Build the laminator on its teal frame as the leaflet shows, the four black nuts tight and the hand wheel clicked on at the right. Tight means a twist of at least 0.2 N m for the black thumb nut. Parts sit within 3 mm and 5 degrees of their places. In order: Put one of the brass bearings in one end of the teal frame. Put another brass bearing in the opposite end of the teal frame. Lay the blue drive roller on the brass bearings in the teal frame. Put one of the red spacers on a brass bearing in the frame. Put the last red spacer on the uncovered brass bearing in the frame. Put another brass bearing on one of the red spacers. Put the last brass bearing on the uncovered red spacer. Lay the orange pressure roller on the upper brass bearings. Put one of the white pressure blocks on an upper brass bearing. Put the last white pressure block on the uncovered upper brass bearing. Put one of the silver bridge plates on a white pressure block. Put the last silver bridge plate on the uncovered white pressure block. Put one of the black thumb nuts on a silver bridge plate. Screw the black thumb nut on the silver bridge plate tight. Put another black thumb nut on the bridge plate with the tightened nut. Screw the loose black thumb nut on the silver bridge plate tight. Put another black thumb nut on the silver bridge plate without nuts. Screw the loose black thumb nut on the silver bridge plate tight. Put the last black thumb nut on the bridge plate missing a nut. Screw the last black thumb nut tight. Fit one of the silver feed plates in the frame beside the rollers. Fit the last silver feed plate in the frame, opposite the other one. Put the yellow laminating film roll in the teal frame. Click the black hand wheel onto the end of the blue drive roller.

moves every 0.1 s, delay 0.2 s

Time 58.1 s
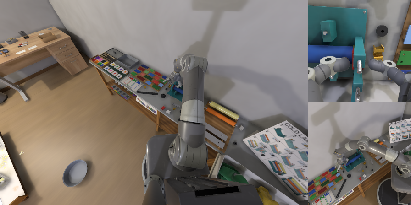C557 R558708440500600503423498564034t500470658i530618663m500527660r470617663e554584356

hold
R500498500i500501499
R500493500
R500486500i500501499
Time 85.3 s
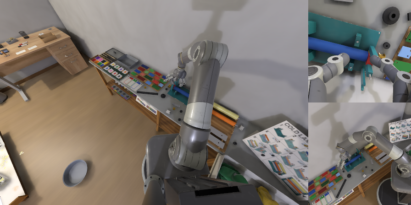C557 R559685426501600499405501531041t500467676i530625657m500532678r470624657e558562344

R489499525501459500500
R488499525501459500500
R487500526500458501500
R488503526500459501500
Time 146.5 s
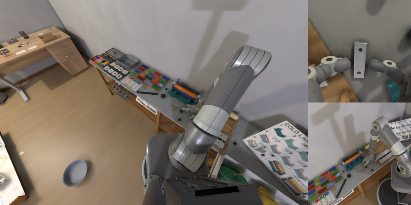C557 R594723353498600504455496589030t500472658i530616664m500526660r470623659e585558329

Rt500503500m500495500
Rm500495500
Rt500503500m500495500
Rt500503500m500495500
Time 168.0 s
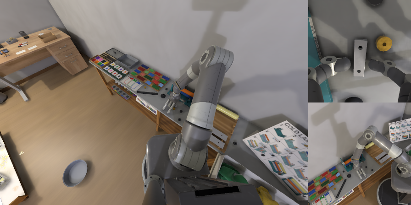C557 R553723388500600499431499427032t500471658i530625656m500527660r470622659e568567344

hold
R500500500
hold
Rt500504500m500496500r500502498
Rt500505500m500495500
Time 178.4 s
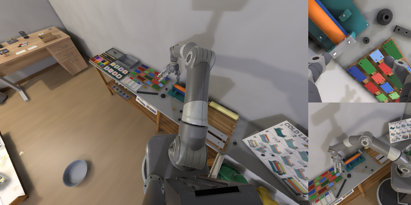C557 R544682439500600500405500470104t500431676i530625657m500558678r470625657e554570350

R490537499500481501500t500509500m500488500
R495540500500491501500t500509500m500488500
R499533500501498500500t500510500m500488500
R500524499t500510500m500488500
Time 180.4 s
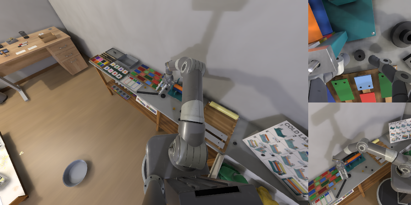C557 R540717438500600500419500442038t500468676i530624657m500529678r470625657e554591358

R500503500
hold
hold
Rt500504500m500496500
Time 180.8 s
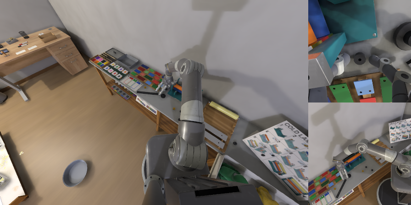C557 R540719438500600500419500442038t500468676i530625657m500529678r470625657e554592359

Rt500512500m500488500
Rt500509500m500492500
Rt500504499i500499501m500495498r500498501
Rt500507498i500494505m500489496r500495504
Rt500511496i500493506m500483493r500493506
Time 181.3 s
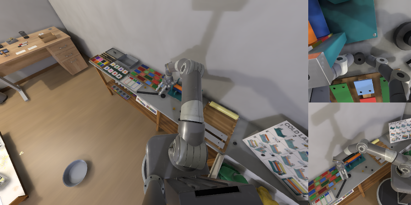C557 R540719438500600500419500442022t500476676i530624657m500522678r470624658e554592359

Ri500492506r500492506
R500496499t500511496i500492506m500485495r500492506
R500490499i500492506r500492506
R500482500i500492505r500492505
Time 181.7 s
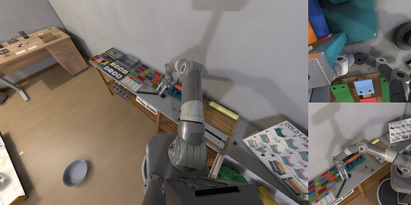C557 R540718438500600500419500442019t500477675i530615664m500519677r470615665e554591359

R501476500i500492505r500492505
R504468502500503500500i500492505r500492505
R509462503500506500500i500492505r500492505
R517459505499511500500i500492504r500492504
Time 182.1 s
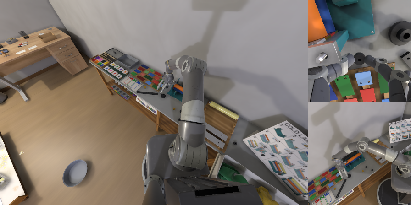C557 R541708438500600500418500443019t500477675i530606671m500520677r470605671e554584356

R523459506499515500500i500493503r500494503
R526460508500517500500i500495502r500495502
R527461509500518500500
R528464509499518500500
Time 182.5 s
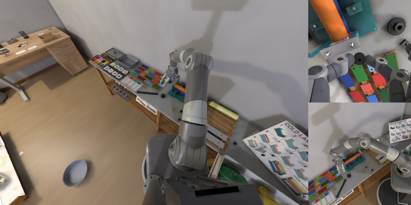C557 R550689441500600501408500462019t500477675i530597675m500520677r470597675e557576352

R528471508499517500500
R520490506500513500500
R512508504500508500500
R505516502
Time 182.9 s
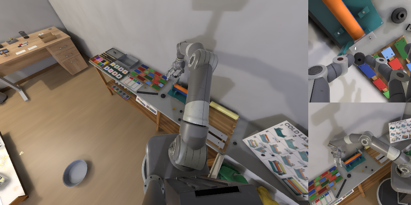C557 R561678444500600500401500486019t500477675i530596675m500520677r470595676e559574351

R501513501
R500507499
hold
hold
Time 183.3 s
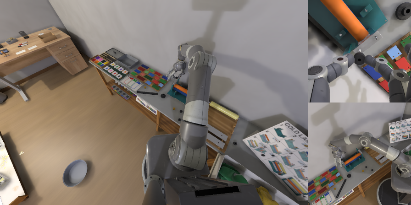C557 R562683445500600500401500489019t500477675i530596675m500520677r470595676e559578353

hold
R500502500
R500505500
R500508500
R500509500
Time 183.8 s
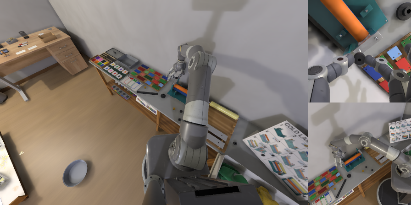C557 R563684445500600500401500489019t500477675i530596675m500520677r470595676e560578353

R500508500
R500506500
R500505500
R500504500
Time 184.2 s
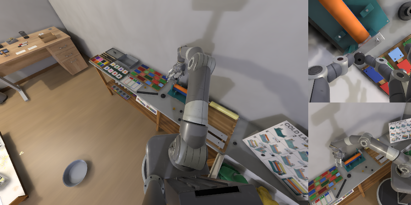C557 R563688445500600500401500489019t500477675i530596675m500520677r470595676e560580354

R500504500
R500504500
R500504499
hold
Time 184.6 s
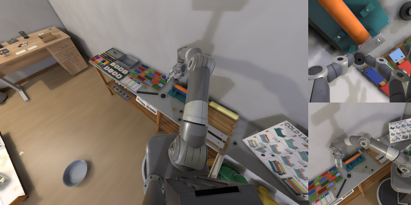C557 R563690445500600500401500489019t500477675i530596675m500520677r470595676e560581354

R500501500
hold
hold
R500501500500515500500
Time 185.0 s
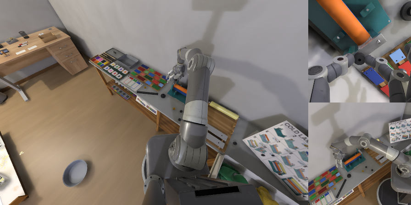C557 R563690445500600500401500489019t500478675i530596675m500520677r470595676e560581354

R500501500500530500500
R500501500500535500500
R500500500500535500500
R500500500500534500500
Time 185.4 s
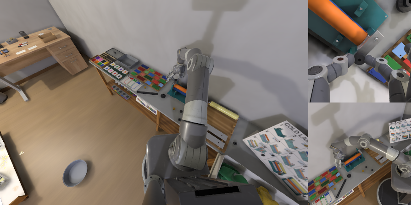C557 R563690445500600500402500518019t500478675i530596675m500520677r470595676e558581355

R500501500500532500500
R500501500500519500500
R500500500500506500500
hold
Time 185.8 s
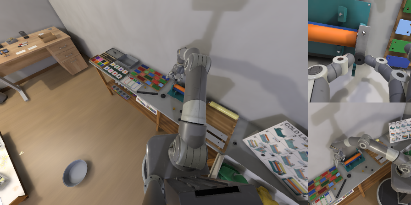C557 R563690445500600500422500562019t500478675i530596675m500520677r470595676e555580355

hold
Rt500507498i500499501m500488496r500499500
Rt500502499i500499500m500496499
Rt500499500i500500499m500501500r500501500
Rt500498500i500501500m500502500r500501500
Rt500497500i500501500m500503500
Rt500496500m500504500
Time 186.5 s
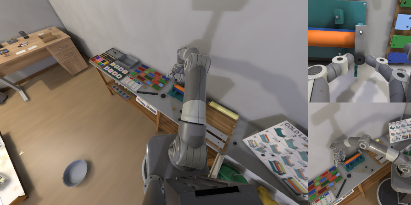C557 R562690445500600500423500564023t500476675i530596675m500522678r470596676e555580355

hold
Ri500514492m500503500r500514492
R501500498t500498500i500520489m500502500r500517491
R502502490i500520488r500516490
R504503485i500514489m500501500r500515489
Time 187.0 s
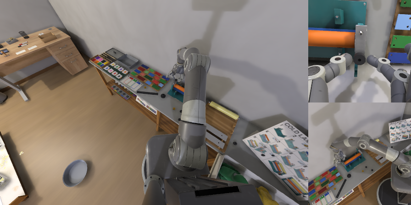C557 R563690445500600500423500564030t500472675i530603672m500526678r470603672e555580355

R510502498i500507494r500512491
R514501515i500503497
R503501522i500503498m500495499
R487501519m500494499
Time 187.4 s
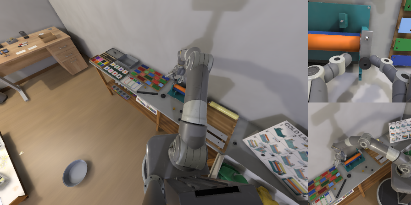C557 R565691443500600501423499563038t500471675i530618663m500532679r470622659e557581355

R477499502i500505496m500498500
R481499485500500499500i500505495r500501499
R496500477t500503500m500501500
R513500481i500503497
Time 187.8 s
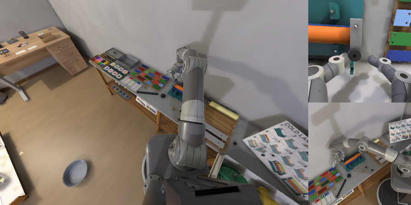C557 R561692446501600500423500563036t500467676i530622660m500527678r470624658e553582355

R523500498i500505496r500502498
R519500515
R503500523
R486500519i500501499m500494499
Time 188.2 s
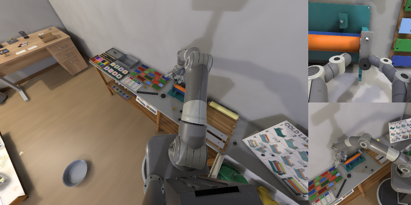C557 R565691443500600500423500563039t500471676i530623659m500533679r470623659e556581355

R477500501
R481500484m500499500
R496500478
R514500482
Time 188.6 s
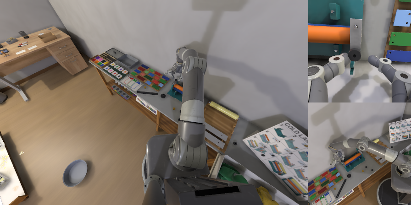C557 R561692446501600500423501563037t500467677i530625657m500527678r470623659e553581355

R523500498
R518500515
R503501522
R486501518m500494499
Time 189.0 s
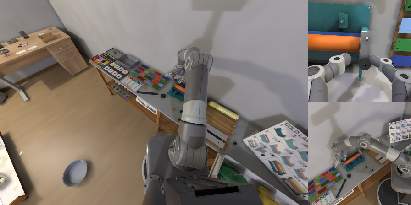C557 R565691443500600500423500563039t500470676i530625657m500532679r470623659e556581355

R477499501m500498500
R481499485
R496500478t500503499
R514500482t500504499
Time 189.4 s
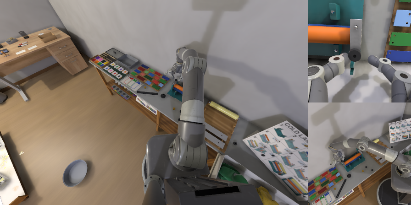C557 R561692446501600500423501563037t500467677i530625657m500527678r470623659e553582355

R523500498
R518500515t500501500
R503501522
R486501518m500494498
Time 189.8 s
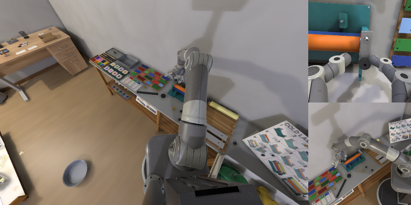C557 R565691443500600500423500563038t500471676i530625657m500532679r470623659e556581355

R477499501m500498499
R481499485
R496500478m500501500
R514500482t500504499
